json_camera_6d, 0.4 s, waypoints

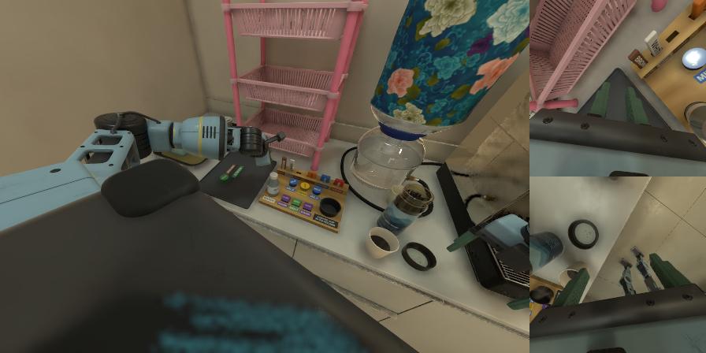R 444 195 359, 0 73 68, 30 65 -70, 100. L 18 -85 726, 29 9 95, 17 98 -14, 26. Base. Head 39 43. Camera 549, 0 -73 -68
{"right": {"position": [0.444, 0.195, 0.359], "rotation": [0.954, -0.203, 0.220, 0.299, 0.653, -0.696], "gripper": 0.100}, "left": {"position": [0.018, -0.085, 0.726], "rotation": [0.941, -0.200, -0.271, 0.166, 0.976, -0.144], "gripper": 0.026}, "base": [0.000, 0.000, 0.000], "head": [0.672, 0.753]}

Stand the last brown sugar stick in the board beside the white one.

{"right": {"position": [0.444, 0.195, 0.359], "rotation": [0.955, -0.202, 0.218, 0.298, 0.654, -0.695], "gripper": 0.100}, "left": {"position": [-0.031, -0.081, 0.740], "rotation": [0.913, 0.272, -0.303, -0.288, 0.957, -0.009], "gripper": 0.031}, "base": [0.000, 0.000, 0.000], "head": [0.671, 0.753]}
